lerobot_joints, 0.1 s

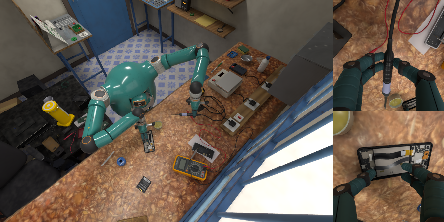R joints 98 59 -73 135 -94 92 -56, 349 -130 30, 19 -9 -98, 87 -44 21, 50, tips 0 -34 145, 12 33 147, -12 33 147. L joints 122 76 -97 111 -73 74 11, 466 208 117, 17 -6 -98, 68 -72 16, 14, tips 0 16 145, 12 -15 146, -12 -15 146. Torso joints 470. Base. Camera 803 -259 1054, -43 31 -85, 62 78 -4
{"right_j1.pos": 97.6, "right_j2.pos": 58.6, "right_j3.pos": -72.7, "right_j4.pos": 134.7, "right_j5.pos": -93.5, "right_j6.pos": 92.4, "right_j7.pos": -56.0, "right_grip.pos": 39, "right_thumb_x.pos": 0.0, "right_thumb_y.pos": -34.0, "right_thumb_z.pos": 145.5, "right_index_x.pos": 11.5, "right_index_y.pos": 32.8, "right_index_z.pos": 146.7, "right_middle_x.pos": -11.5, "right_middle_y.pos": 32.9, "right_middle_z.pos": 146.8, "left_j1.pos": 121.9, "left_j2.pos": 75.5, "left_j3.pos": -97.2, "left_j4.pos": 110.7, "left_j5.pos": -72.8, "left_j6.pos": 73.9, "left_j7.pos": 10.5, "left_grip.pos": 11, "left_thumb_x.pos": 0.0, "left_thumb_y.pos": 15.7, "left_thumb_z.pos": 144.9, "left_index_x.pos": 11.5, "left_index_y.pos": -14.6, "left_index_z.pos": 146.3, "left_middle_x.pos": -11.5, "left_middle_y.pos": -15.2, "left_middle_z.pos": 146.4, "t1.pos": 470.0, "forward.pos": 0.0, "left.pos": 0.0, "turn_left.pos": 0.0}

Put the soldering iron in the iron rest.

{"right_j1.pos": 97.4, "right_j2.pos": 58.4, "right_j3.pos": -73.1, "right_j4.pos": 134.8, "right_j5.pos": -94.1, "right_j6.pos": 92.3, "right_j7.pos": -55.7, "right_grip.pos": 42, "right_thumb_x.pos": 0.0, "right_thumb_y.pos": -36.1, "right_thumb_z.pos": 146.3, "right_index_x.pos": 11.5, "right_index_y.pos": 33.4, "right_index_z.pos": 146.7, "right_middle_x.pos": -11.5, "right_middle_y.pos": 32.6, "right_middle_z.pos": 146.7, "left_j1.pos": 119.2, "left_j2.pos": 79.4, "left_j3.pos": -97.4, "left_j4.pos": 105.2, "left_j5.pos": -69.9, "left_j6.pos": 78.2, "left_j7.pos": 0.9, "left_grip.pos": 0, "left_thumb_x.pos": 0.0, "left_thumb_y.pos": -8.4, "left_thumb_z.pos": 132.8, "left_index_x.pos": 11.5, "left_index_y.pos": 5.6, "left_index_z.pos": 137.6, "left_middle_x.pos": -11.5, "left_middle_y.pos": 4.9, "left_middle_z.pos": 138.2, "t1.pos": 470.4, "forward.pos": -0.1, "left.pos": 0.1, "turn_left.pos": 0.0}
